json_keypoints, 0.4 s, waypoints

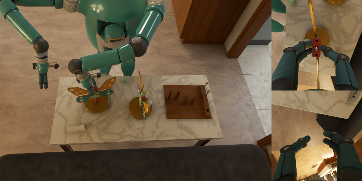R 429 -358 153, 41 -12 -91, 86 40 33, 35, tips 0 -26 145, 12 26 147, -12 25 147. L 444 -73 169, -8 21 -97, 97 25 -2, 17, tips 0 17 145, 12 -18 146, -12 -17 146. Base. Camera 1024 142 1193, -50 2 -86, -7 100 6
{"right": {"points": [380.0, -343.5, 261.8, 405.4, -369.0, 144.2, 452.1, -347.2, 162.2], "thumb": [0.0, -26.0, 145.1], "index": [11.5, 25.9, 146.7], "middle": [-11.5, 25.5, 146.9]}, "left": {"points": [453.3, -98.2, 285.6, 461.6, -68.2, 168.2, 425.9, -77.6, 169.1], "thumb": [0.0, 16.8, 145.0], "index": [11.5, -17.6, 146.1], "middle": [-11.5, -16.7, 146.5]}, "base": [0.0, 0.0, 0.000]}

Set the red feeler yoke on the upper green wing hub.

{"right": {"points": [372.9, -313.4, 262.3, 396.1, -333.8, 142.3, 442.4, -297.9, 160.9], "thumb": [0.0, -30.0, 146.1], "index": [11.5, 28.9, 146.7], "middle": [-11.5, 28.5, 146.9]}, "left": {"points": [453.1, -98.3, 285.6, 463.2, -67.8, 168.2, 423.9, -78.2, 169.2], "thumb": [0.0, 19.3, 144.9], "index": [11.5, -19.8, 146.2], "middle": [-11.5, -19.0, 146.4]}, "base": [-0.1, 0.1, 0.000]}
